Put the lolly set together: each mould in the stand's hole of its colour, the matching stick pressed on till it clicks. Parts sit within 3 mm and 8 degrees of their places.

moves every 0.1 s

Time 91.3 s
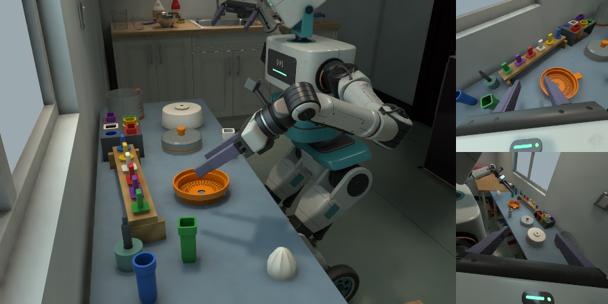C525 R501553655463542417407489536128e564585733 L486602445425563519525500597063e597587468

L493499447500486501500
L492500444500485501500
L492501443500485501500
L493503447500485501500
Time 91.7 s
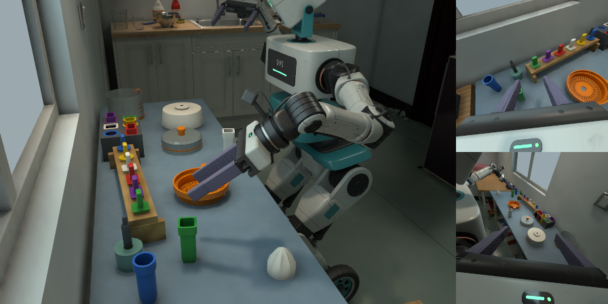C525 R501553655463542417407489536128e564585733 L482602420421562504504499600063e586587468

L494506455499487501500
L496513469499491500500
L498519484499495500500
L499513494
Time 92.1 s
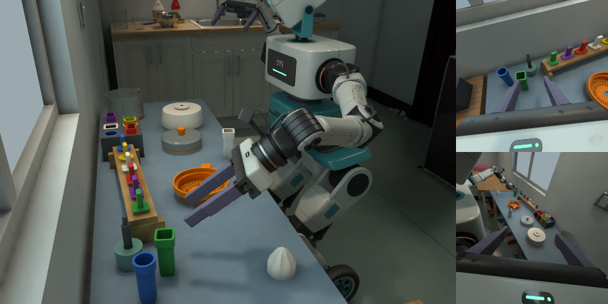C525 R501553655463542417407489536128e564585733 L481608409421561495493499600063e580587469

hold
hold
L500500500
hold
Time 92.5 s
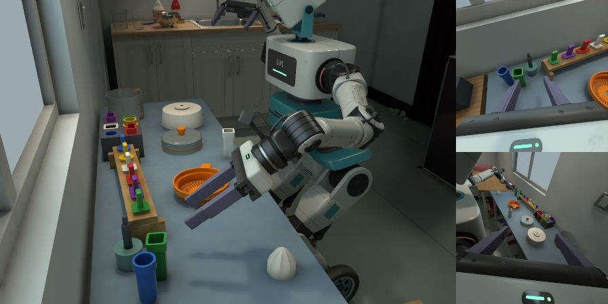C525 R501553655463542417407489536128e564585733 L481608409421561494492500600063e580587469

hold
L500500500
hold
L500499500
L499490504
L497480509
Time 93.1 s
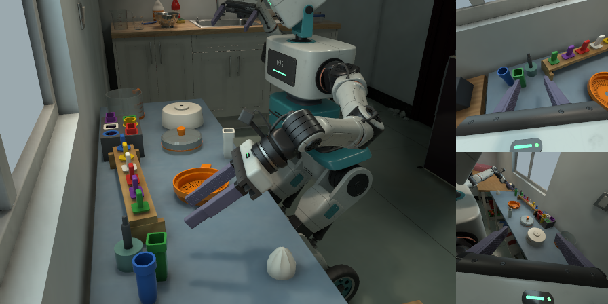C525 R501553655463542417407489535128e564585733 L481607410421561494492500600063e580587469

L494481521500502500500
L490489533500503499500
L488497543500503499500
L486499548500503499500
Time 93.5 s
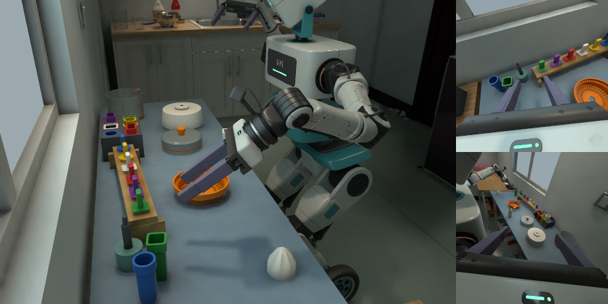C525 R501553655463542417407489535128e564585733 L477601423421562496495500600063e585587468

L486501550501504499500
L486501550501504499500
L487501550500504499500
L488500551500504499500
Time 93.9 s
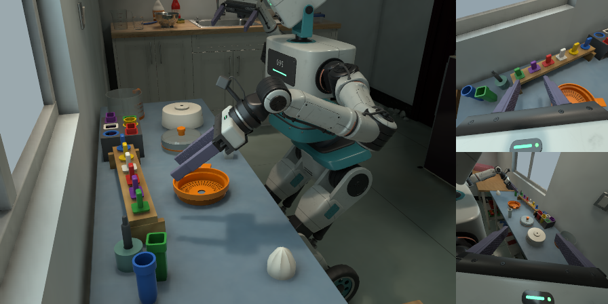C525 R501553655463542417407489535128e564585733 L471601445422563500500500600063e588588468

L490500552501504499500
L492500551501504499500
L494500551500504499500
L496500552500504499500
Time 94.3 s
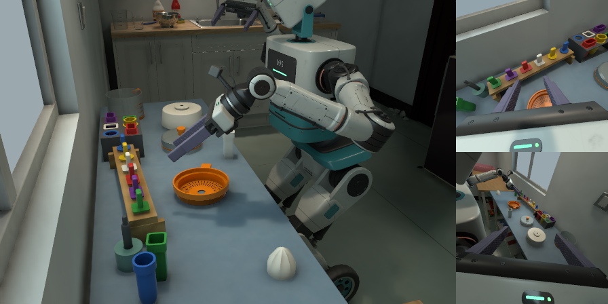C525 R501553655463542417407489535128e564585733 L467601468424564504506500600063e587589468

L498500552500504499500
L498500552501504499500
L499500552501504499500
L501500552500504499500e488499501
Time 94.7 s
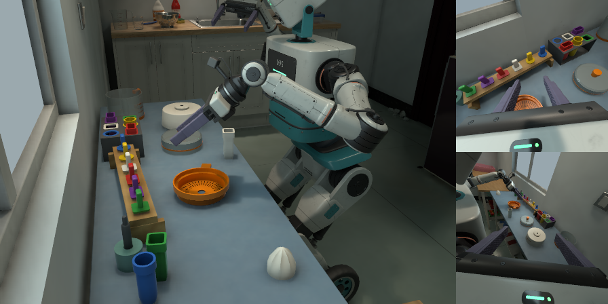C525 R501553655463542417407489535128e564585733 L466601491425565509511500599063e582590469

L503500551500504499500
L505500551500504499500
L506501551500504499500
L506501549500504499500
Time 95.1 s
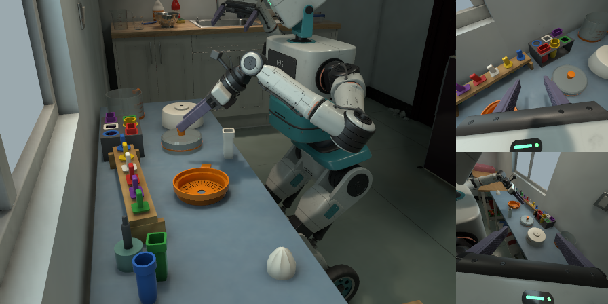C525 R501553655463542417407489536128e564585733 L468601514426566512516500599063e575590470

L505500540500503499500
L504500528500502499500
L502500515
L501500505
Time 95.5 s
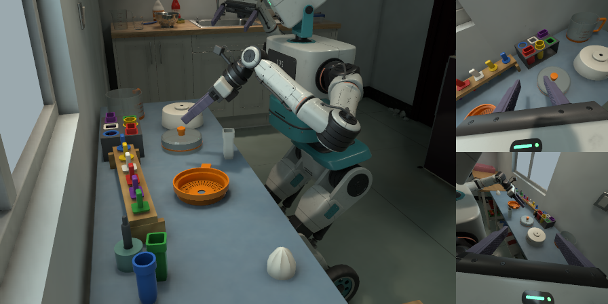C525 R501553655463542417407489536128e564585733 L470601527427567514519500598063e568590472

hold
hold
hold
B500500508
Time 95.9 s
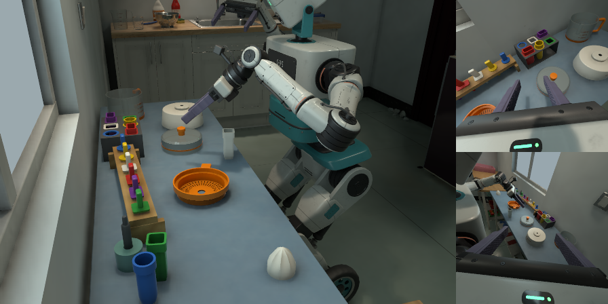C525 R501553655463542417407489535128e564585733 L470601527427567514520500598063e568590472

B500500523
B500500540
R500500499 L501500499 B500500553
B500500562
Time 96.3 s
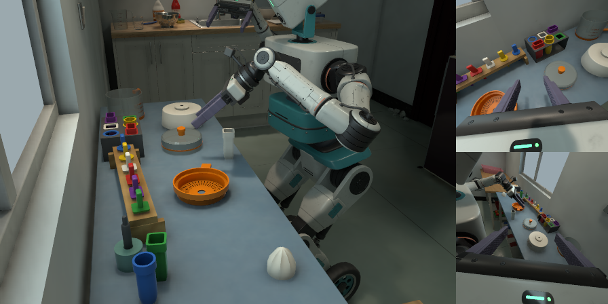C525 R496553646473542414404489525128e550585731 L479601515426567506508500600063e583590471

R500500499 B500500565
B500500563
L500500500 B500500556
B500500544
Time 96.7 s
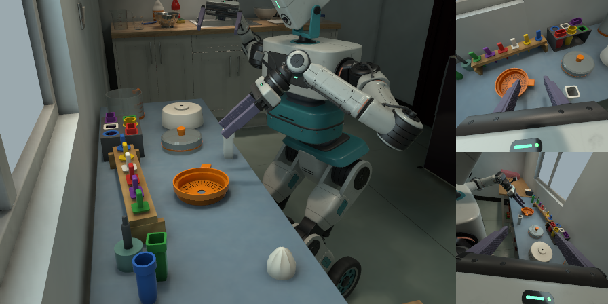C525 R490553629490542410401489506128e527585722 L499601498426567492489500599063e609590474

B500500528
R500500501 L499500501 B500500511
L498500501
hold
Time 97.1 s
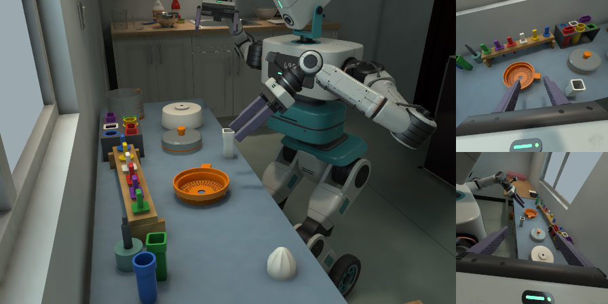C525 R489553624494542410401489501128e521585720 L504601494427567489484500599063e615590476

hold
hold
L499500511500501500500
L498500524500502500500
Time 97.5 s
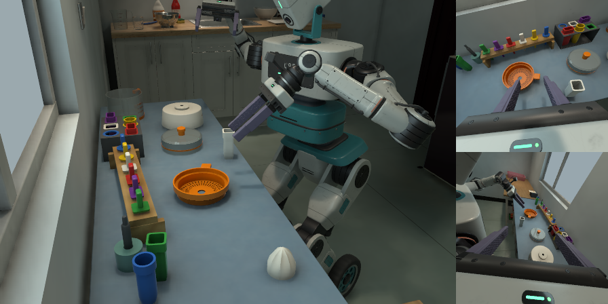C525 R489553625494542410401489501128e521585720 L504601496427567489485500599063e614590476

L497500535500503499500
L497500543500503499500
L496501547500504499500
L496502546500504499500
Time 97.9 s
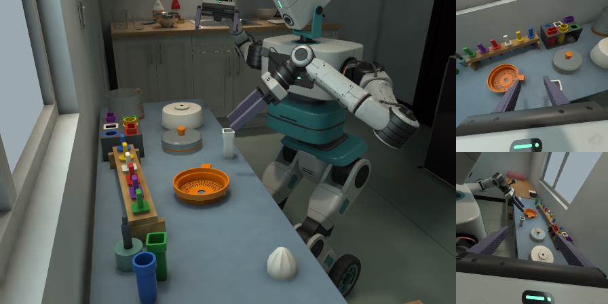C525 R489553625494542410401489501128e521585720 L502602514427568492490500599063e603590476

L497505540500503499500
L498509532500503499500
L499514520501502499500
L499517509
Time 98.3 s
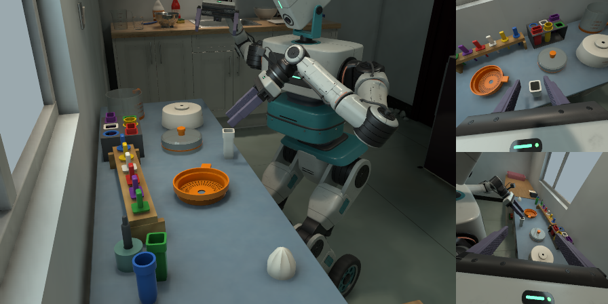C525 R489553625494542410401489501128e521585720 L501605528428569495494500600063e593591478

L500511503
L500504501
hold
hold
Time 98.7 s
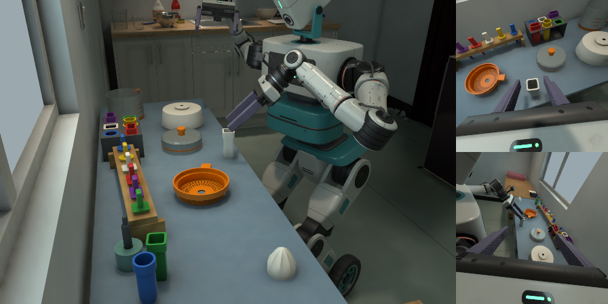C525 R489553625494542410401489501128e521585720 L501608528428569496494500600063e593593478

L497507499
L495514499500500500460
L495516500500500500460
L495513500500499500460
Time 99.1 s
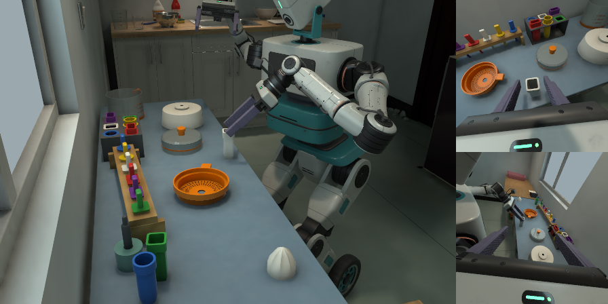C525 R489553625494542410401489501128e521585720 L499613528428569496494500600058e593596479

L497507500500499500460
L499502500500500500463
hold
hold
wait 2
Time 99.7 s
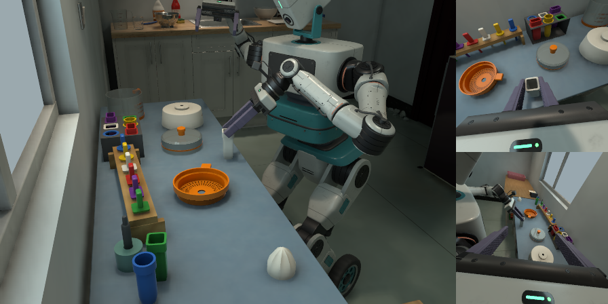C525 R489553625494542410401489501128e521585720 L499615528428569495493500600036e593596479

L500488500
L500472500
L499457499e488471499
L497449497500499500500
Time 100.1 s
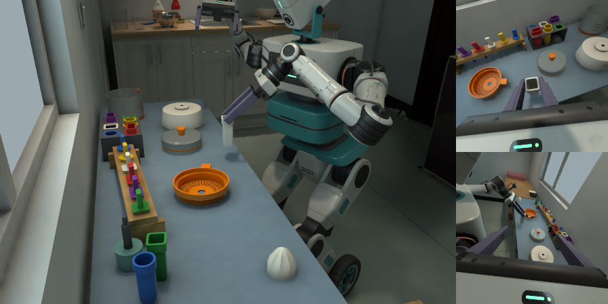C525 R489553625494542410401489501128e521585720 L498601528428569495493500600036e590589479

L491449489500495500500
L484455479500491500500
L476468468500486501500
L470481461499483501500
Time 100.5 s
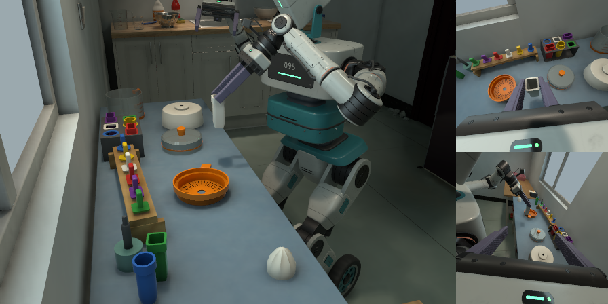C525 R489553625494542410401489501128e521585720 L490584517430570484477499597036e582577481

L467491457499482501500
L466497456499481501500
L466500455499480501500
L467501456499481501500
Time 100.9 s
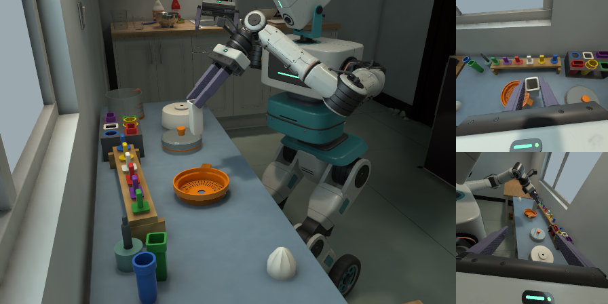C525 R489553625494542410401489501128e521585720 L475582498438570464450500587036e573572485

L470500458499481501500
L474500461499482501500
L481500469499485502500
L487501478499489502500
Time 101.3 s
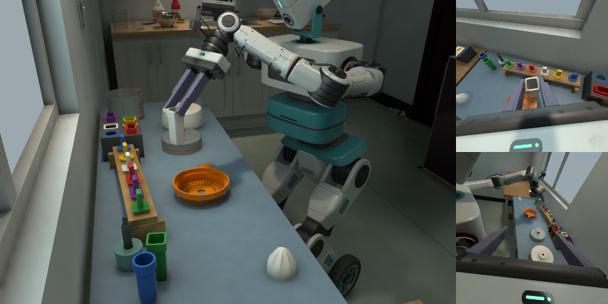C525 R489553625494542410401489501128e521585720 L465582482448569450430500572036e564569492

L493500488499495501500
hold
hold
hold
hold
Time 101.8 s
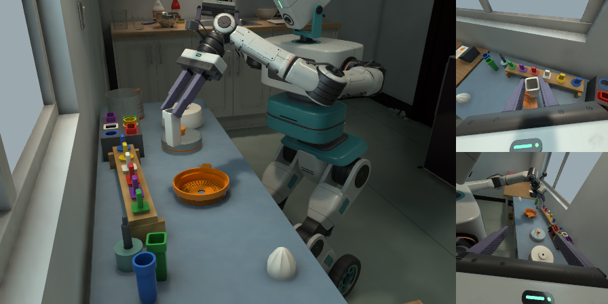C525 R489553625494542410401489501128e521585720 L464582481449569448429500570036e563568493

B500500506
B500500518
B500500532
R500500499 L501500499 B500500543
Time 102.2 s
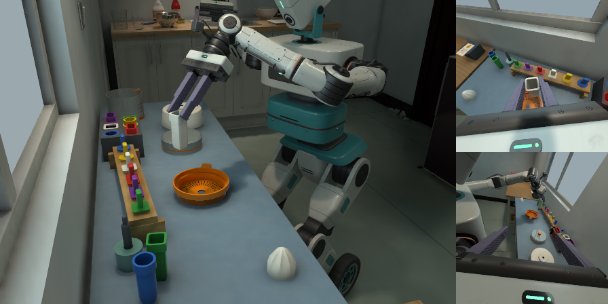C525 R488553620499542409401489496128e515585716 L471582475452569445425500566036e568568493

R500500499 B500500553
L501500499500499500500 B500500562
B500500568
B500500572
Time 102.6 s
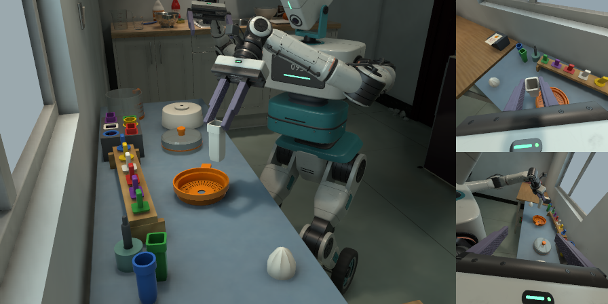C525 R487553602516542411403489478128e496585702 L497582456463568437414500551036e590568492

L501500500 B500500574
B500500573
B500500570
R500500500 B500500565
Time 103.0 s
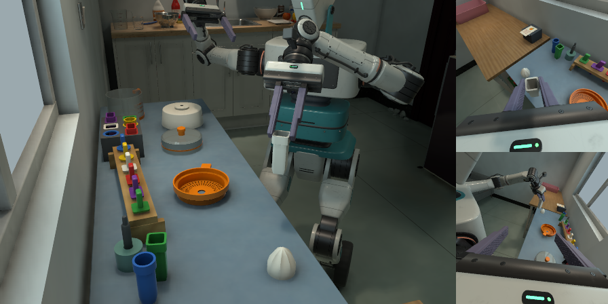C525 R491553581535542417411489456128e476585681 L533582441478568430405500530036e615568497

B500500558
L499500501 B500500549
B500500538
L499500500 B500500525
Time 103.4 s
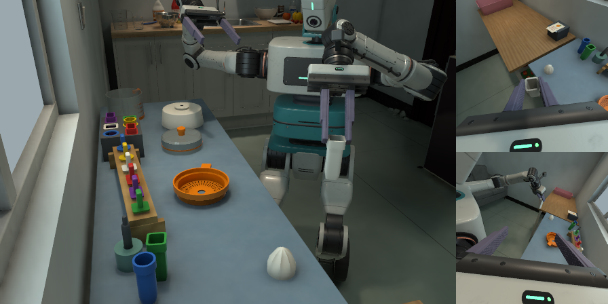C525 R496553568548542423418489443128e466585664 L559582436489569428401500515036e632568504

L499499500 B500500512
R499500501 L498499500 B505500503
B519500499
B533500499
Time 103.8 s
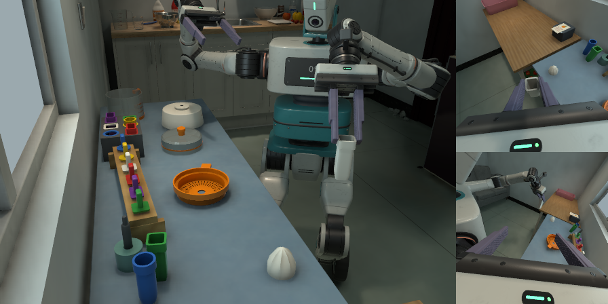C525 R496553564549542424420489442128e464585658 L561581433491568427401500513036e632568501

B540500500
B535500500
L500499501500501500500 B521500500
B506500498
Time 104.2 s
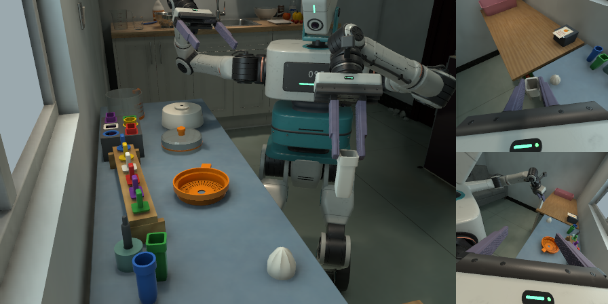C525 R492553548549542424420489442128e461585644 L558583418491569428401500513036e629568487

R501499503 B499500493
B498500484
B499500475
L499501500 B500500467
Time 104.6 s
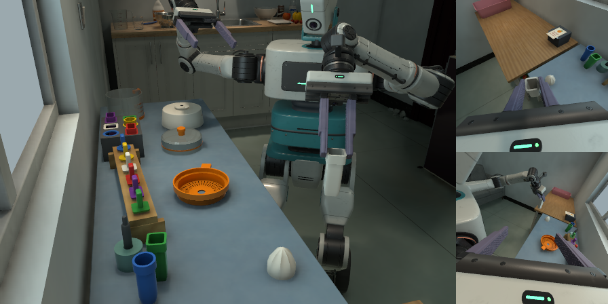C525 R491553553546542422417489445128e464585650 L551582419487569428402500518036e625568485

R499500501 B500500460
L499500500 B500500452
R500500501 B500500445
L499499501 B501500440
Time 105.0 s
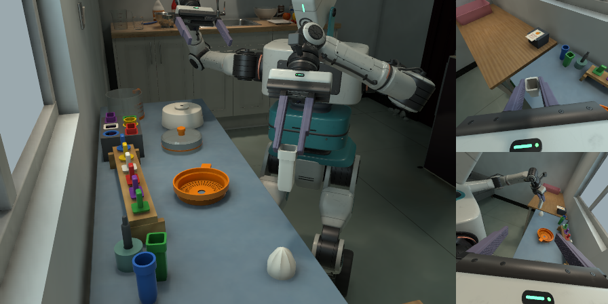C525 R487553566534542416410489458128e474585666 L526582425477569431405500532036e609568480

B501500435
B500500430
B500500425
B500500422
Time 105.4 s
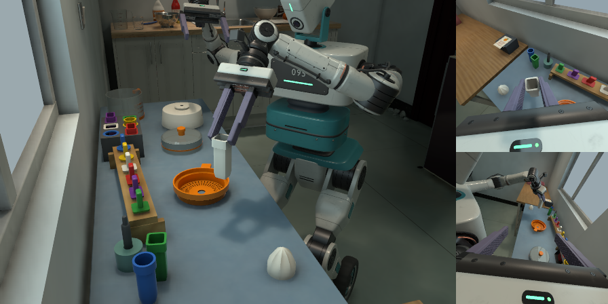C525 R484553586515542411403489478128e493585686 L492582440463569438414500552036e585568475

L499500500 B500500421
B500500420
B500500420
B500500420
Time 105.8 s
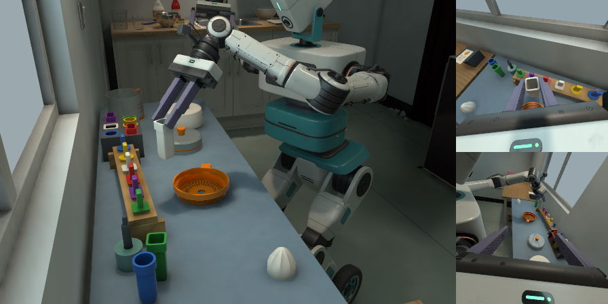C525 R486553609493542410401489503128e520585703 L458582466449569449430500571036e556568477

B500500422
B500500424
R500500500 B500500427
B500500432
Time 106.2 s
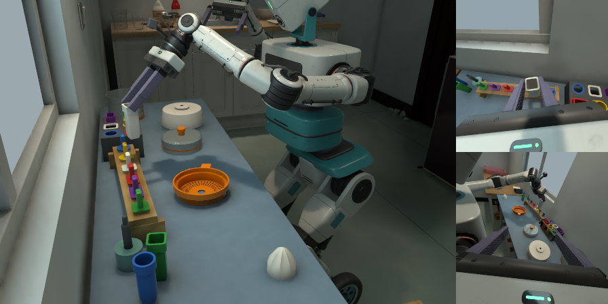C525 R493553630472542414404489526128e548585714 L432582497438569462448500586036e531568485

B500500437
L501500499 B500500442
B500500449
B500500456
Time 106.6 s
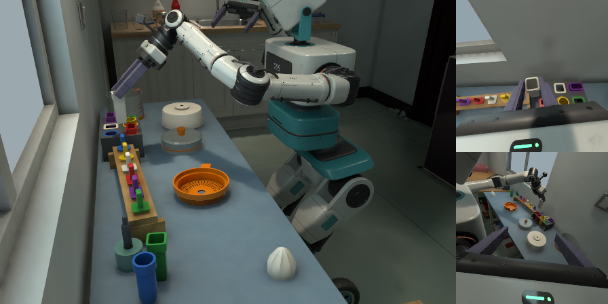C525 R502553645457542420410489543128e571585717 L418582525432569474465500594036e513568495

B500500463
L500500499 B500500471
B500500479
R499500499 B500500487
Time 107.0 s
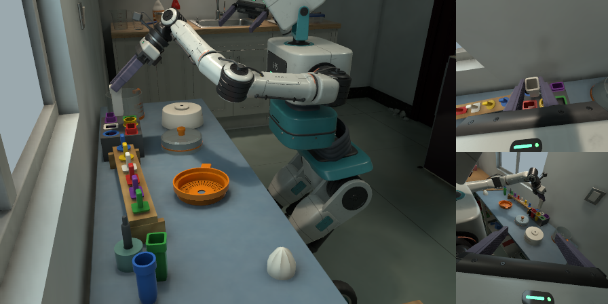C525 R508553651449542425415489551128e583585717 L413582540430569481474500596036e504568501

L500500499
hold
hold
hold
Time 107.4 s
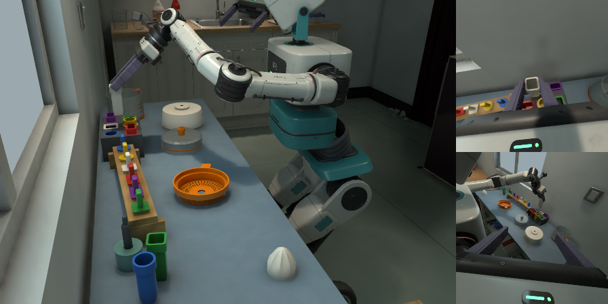C525 R508553652449542425415489552128e584585717 L413582541430569481475500597036e504568502

L499501501
L491509504
L483518508
L481522510
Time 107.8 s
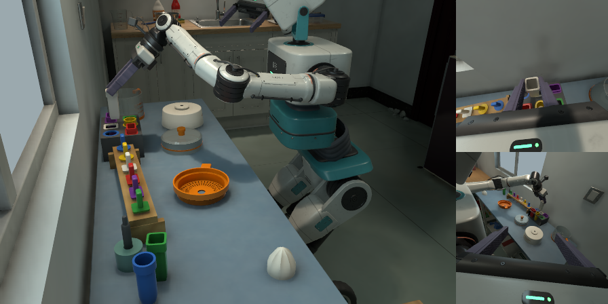C525 R508553652449542425415489552128e584585717 L408588543430569481474500597036e503570504

L483522509
L489521505
L496520502
L500522501
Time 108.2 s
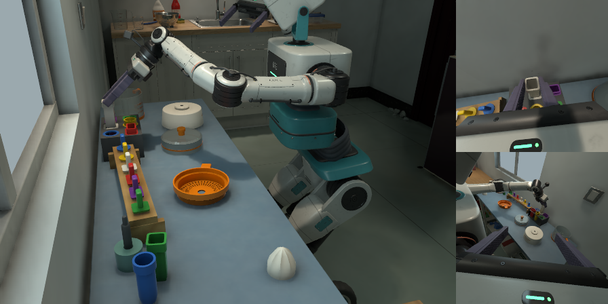C525 R508553652449542425415489552128e584585717 L404597545430569481474500597036e501574507

L501524500500499500500
L500529500
L500532499
L500526499
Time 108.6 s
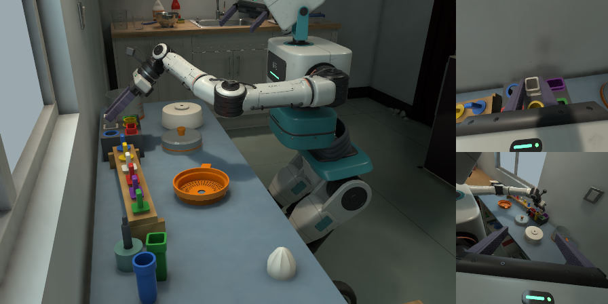C525 R508553652449542425415489552128e584585717 L404610545430569481474500596036e502581506

L500517500
L501508500
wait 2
L500500500500500500510
L500500500500500500509
hold
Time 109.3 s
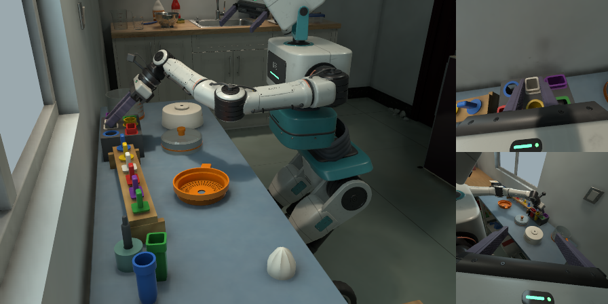C525 R508553652449542425415489552128e584585717 L404613545430568481474500596036e502583505

hold
hold
hold
hold
hold
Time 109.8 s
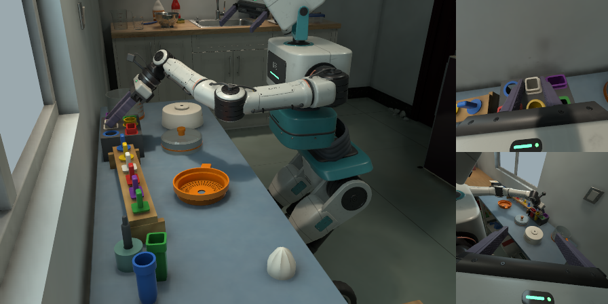C525 R508553652449542425415489552128e584585717 L404613545430568481474500596045e502583505

L501487499
L502474495500499500504
L506468481500497500500
L509470467500496500507
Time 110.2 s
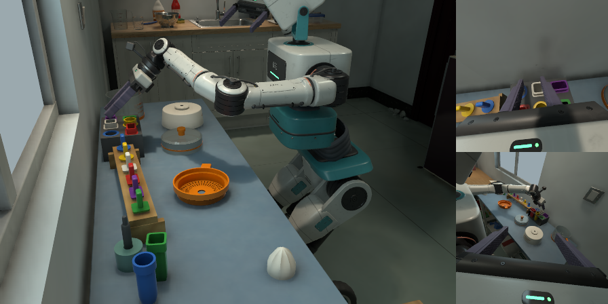C525 R508553652449542425415489552128e584585717 L406602539430568479471500596046e502579503

L513482456500495500500
L514493451500493500503
L515499449500493500500
L515501449500493500503
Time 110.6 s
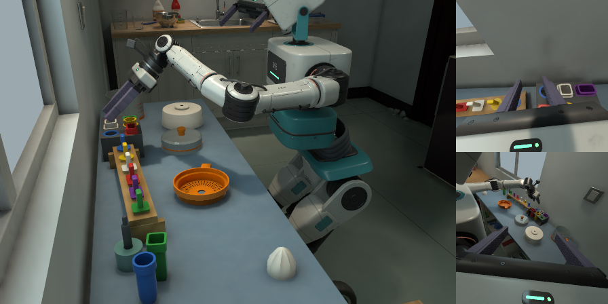C525 R508553652449542425415489552128e584585717 L412599518432568472462500593058e508578490

L515501448500492500500
L516500449499492500504
L516500449499493500500
L516500449500493500503
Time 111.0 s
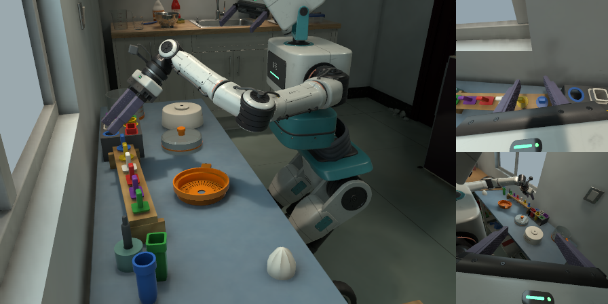C525 R508553652449542425415489552128e584585717 L419599495435567464452500588065e517579477

L517500449500493500500
L517500450500493500500
L517500450500493500500
L518500449499493500500
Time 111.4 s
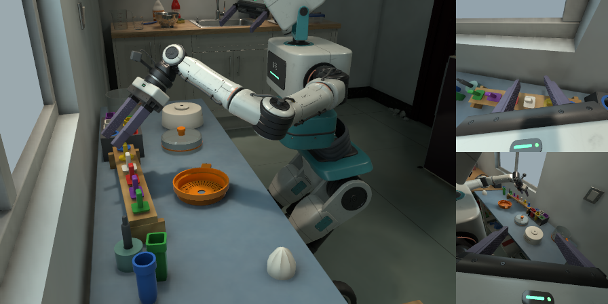C525 R508553652449542425415489552128e584585717 L427599472439567458443500582065e527580467

L518500450499492500500
L518500450500492500500
L519500450500493500500
L519500450499493501500
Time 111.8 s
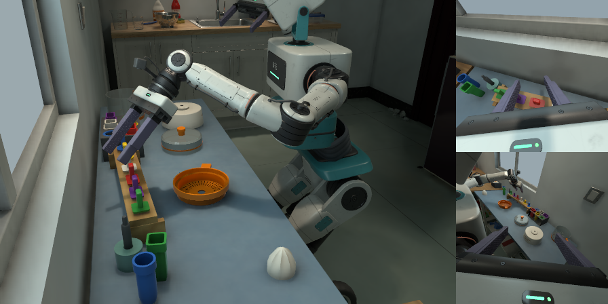C525 R508553652449542425415489552128e584585717 L435599450444567451434500575065e537581460

L519500450499493501500
L520500450500493500500
L521500451500493500500
L520500451499493500500
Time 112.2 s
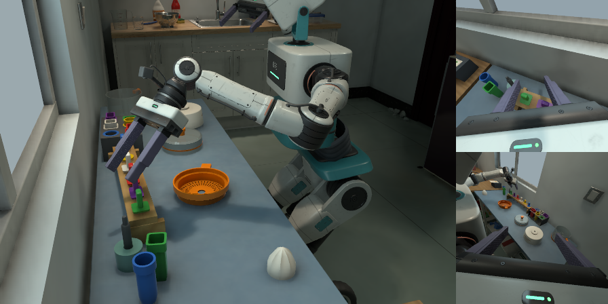C525 R508553652449542425415489552128e584585717 L444599428449566445427500568065e547581455

L520500451499492500500
L521499451500492501500
L522499451500493500500
L522500452499493500500e513495495
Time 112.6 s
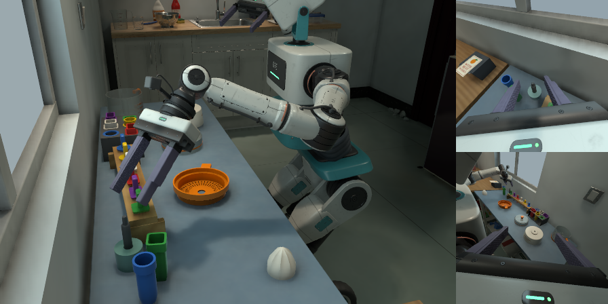C525 R508553652449542425415489552128e584585717 L454599406456566440419500559065e553581453

L521500452499493501500
L521500452499493501500
L519508457499493500500
L517516465499494500500
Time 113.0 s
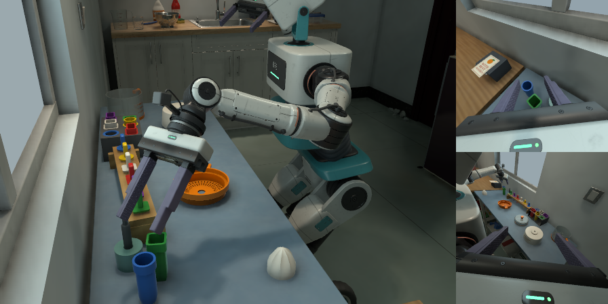C525 R508553652449542425415489552128e584585717 L462601386462565435414500550065e556580452

L510521478
L504521490500499500500
L501514498
hold
